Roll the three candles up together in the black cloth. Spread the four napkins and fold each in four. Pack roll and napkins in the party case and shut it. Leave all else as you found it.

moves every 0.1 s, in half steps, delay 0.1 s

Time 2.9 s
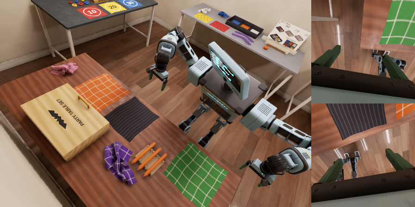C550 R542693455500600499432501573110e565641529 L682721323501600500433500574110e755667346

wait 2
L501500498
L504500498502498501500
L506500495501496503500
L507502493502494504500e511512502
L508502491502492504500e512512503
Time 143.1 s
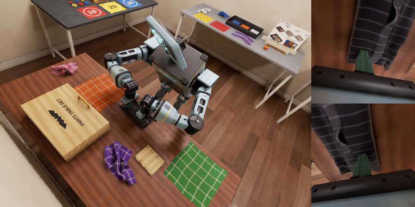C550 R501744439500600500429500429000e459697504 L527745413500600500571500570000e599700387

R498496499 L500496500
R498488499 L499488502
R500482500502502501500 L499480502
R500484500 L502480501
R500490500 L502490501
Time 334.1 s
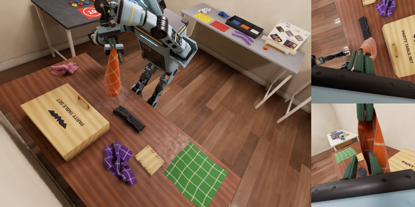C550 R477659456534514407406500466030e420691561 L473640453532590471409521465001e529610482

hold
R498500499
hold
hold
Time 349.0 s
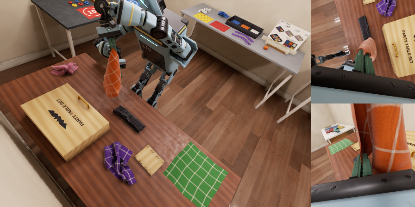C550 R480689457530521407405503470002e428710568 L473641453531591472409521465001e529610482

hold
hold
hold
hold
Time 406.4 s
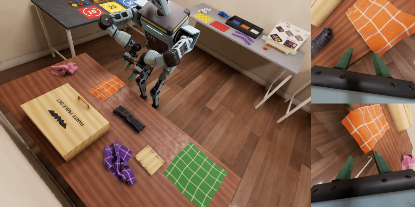C550 R479740538459556428439425476052e434672589 L494738503449565443489560579052e559657483

R492506494498490518500e494530515 L506512516472522495500e493542503
R492506494499490516500e494528515 L506512516473522496500e497538505
R493508496499490516500e495530518 L505512518473522496500e498540503
R495506494496490517500e496528517 L503510517473522496500e499538504
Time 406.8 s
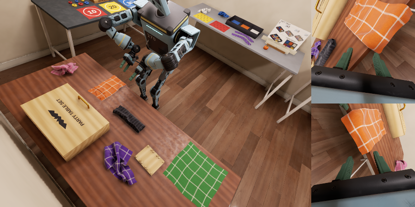C550 R477742537457550425451417473052e433678592 L496740507442555440504575566052e558666484

R493506493496492517500e495528518 L505512518473522496500e501536503
R493506493498492518500e497526519 L505512518473522496500e501538503
R495506494498490518500e495526521 L505510518473522496500e502534504
R495510494496490517500e495528521 L502512518473522496500e504536505
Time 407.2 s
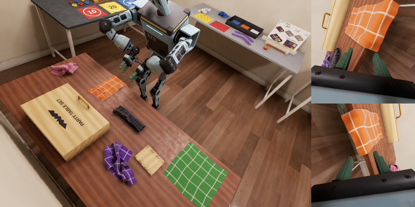C550 R475743535456542420466410472052e432686597 L497743511432544441517587545052e558675485

R496516492492492516500e502538518 L499520516473518501500e502546508
R498522492488494518500e512548515 L495526511474512506500e503556514
R500530490483496522500e520560513 L491532506474508514500e503568521
R503534488478498521500e528566512 L489536505474504516500e504574527
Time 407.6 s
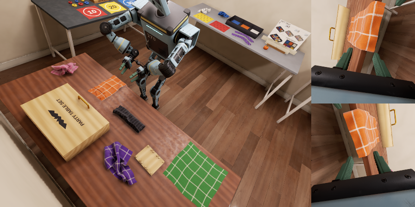C550 R474747533455530416480405477052e434695600 L496747514424530442519595525052e559687487

R508536488478498519500e532566514 L489536505476502518500e508576527
R507530490482498516500e529558515 L491530503479500517500e511566527
R504524493487500513500e522544515 L493524503487500513500e510550521
R502514497490500508500e517528511 L496514502492500509500e510530514
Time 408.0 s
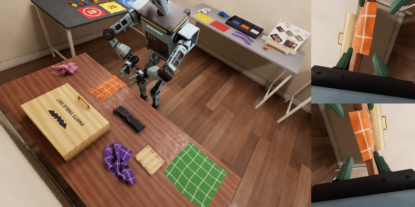C550 R475754531453511412493401491052e440708603 L494755515421510439507599508052e561701493

R503506499e507514507 Le507514507
hold
R500500500
hold
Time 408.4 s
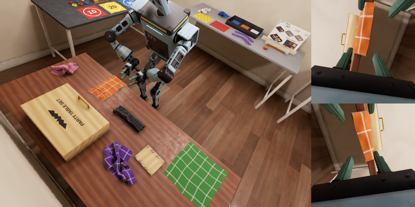C550 R475756531453507412495400495052e441710604 L494756515421507439504600505052e562703494

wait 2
R496498495499500502500 L493500496
R490498490e498504511 L490500490497500501500e511506498
R484496484497500501500e495508518 L484498484e519512496
R479494481496500502500e494502513 L482498480496500502500e524512497
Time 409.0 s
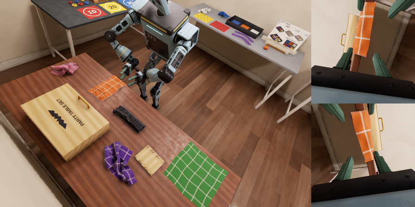C550 R474755530453506412496400495052e441710605 L492756514421506439504600505052e562703494

R479494478 L479496478e524512497
R479494478499500502500 L479498478499500502500e524512497
R479498478499500502500 L480498479e523512499
R480496477 L480498477e521510497
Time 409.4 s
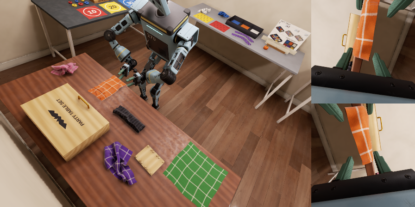C550 R469754525453504412498400497052e439709606 L488755509421504439503600503052e569707493

R486496481 L484498482e517508500
R489498488 L490500486e513508499
R495500494
hold
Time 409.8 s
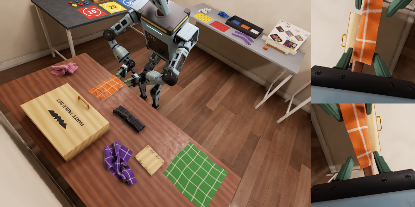C550 R466753521453503412498400498052e439708605 L485755505421504439503600503052e571708493

L500498500
R500500500
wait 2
R500498500 L500498500499500502500
R502494501 L502496501
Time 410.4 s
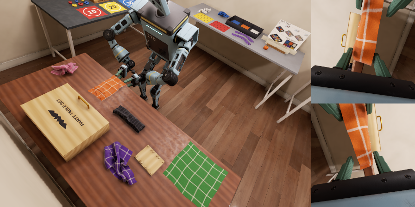C550 R466753521453503412498400497052e439708605 L485755505421504439503600503052e571708493

R502490501 L502492504
R503488502 L502488504
R502486504 L505486503
R504486505 L507488504
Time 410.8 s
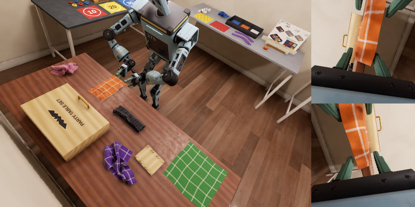C550 R467751521453503412498400497052e438707605 L485753506421503439502600502052e572707492

R504488505 L504488505
R504490505 L504486505
R502488504 L504486505
R502488501 L502486504
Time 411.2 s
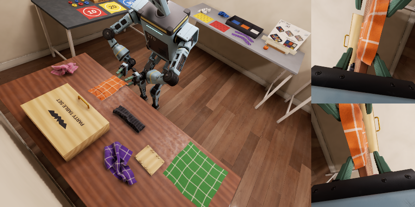C550 R467749522453503412498400497052e437706606 L486750507421503439502600502052e572707491

R500488500 L499486502
R500488500 L498486499
R499490497 L499488497
R496492495 L498488496500502500500
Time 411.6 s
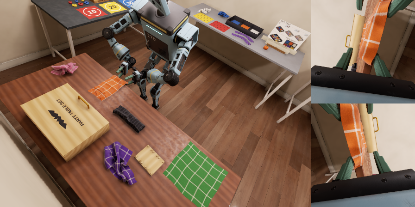C550 R467746523453503412498400497052e436705606 L486747507421503439502600502052e573705490

R495494494 L495490494
R495496494 L492492490
R496498495 L493496493
R496498495e499492494 L495498494e494492498
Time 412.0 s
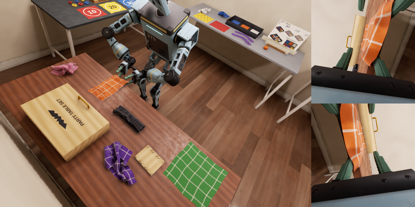C550 R466745521453503412498400497052e436704606 L485745506421503439502600502052e573704489

hold
hold
hold
hold
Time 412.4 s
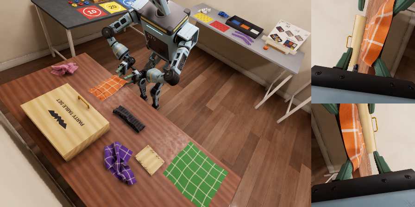C550 R466745521453503412498400497052e436703605 L485745505421503439502600503052e572703489

R500502500500500500497 L500500500500500500497
R500504500500500500497 L500502500
R500504500500500500497 L500504500500500500497
L500504500500500500497
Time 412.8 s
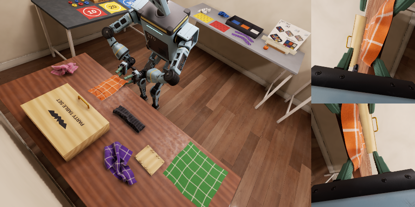C550 R466745521453503412498400497046e436704605 L485745505421503439502600503048e572703489

R500502500501500498497 L500504500500500500497
R500504500 L500504500500500500497
R500504500500500500497 L500504500500500500497
L500504500500500500497
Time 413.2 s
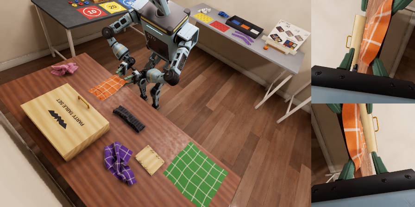C550 R466746521453504412497400497040e436704605 L485746505421503439502600502041e573704489

R502502501500500500497 L500504500500500500497
R500504500 L498502499500500500497
R500504500500500500497 L498502499500500500497
R500504500 L500504500500500500497
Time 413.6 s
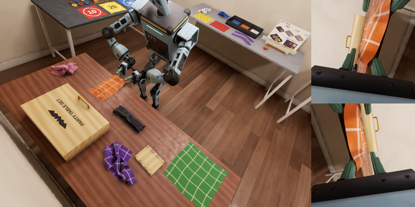C550 R466747521453504412497400497034e436704605 L485747505421503439502600502035e572704490

R500504500500500500497 L500504500500500500497
L500504500500500500497
R500502500500500500497 L498502499500500500497
R500504500 L498504499500500500497
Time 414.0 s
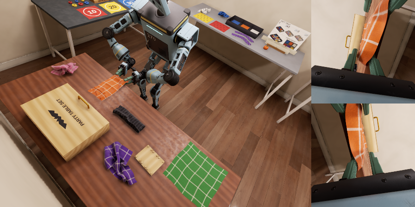C550 R466747521453504412498400497028e437705605 L485747505421503439502600502029e572705490

R500504500500500500497 L498504499500500500497
R500504500 L498504499500500500497
R500504500500500500497 L498504499500500500497
R500504500 L498502499500500500497
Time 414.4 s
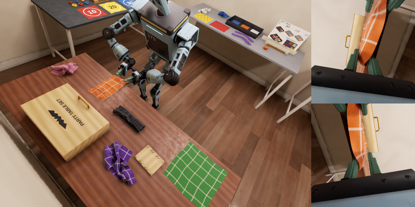C550 R466748521453504412498400497022e437705606 L485748505421503439502600502023e572705490

R500504500500498500497 L498504499500500500497
L498504499500500500497
R497502501500500500497 L498504499500500500497
R500504500 L498502499500500500497
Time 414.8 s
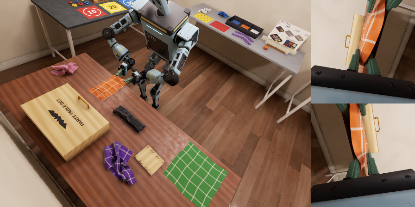C550 R466749521453504412498400497016e437705606 L485749505421503439502600502016e572705491

R500504500500500500497 L498502499500500500497
R500502500 L498502499500500500497
R500502500500500500497 L498502499500500500497
R500502500 L498502499500500500497
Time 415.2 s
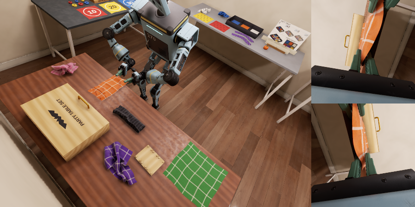C550 R466749521453504412498400497010e437706606 L485749505421503439502600502011e572706491

R500500500500500500497
L498498499500500500497
R498500499500500500497
L498498499499500502497
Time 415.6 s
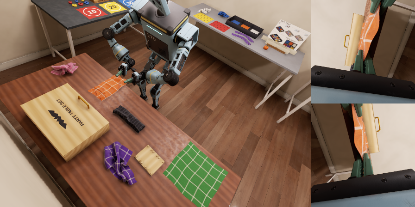C550 R466749521453503412498400498002e437706606 L485749505421504439503600503003e572706491

hold
hold
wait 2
R500498500503502499500 L498498499503500499500
R498494499504502498500 L497492498504500498500
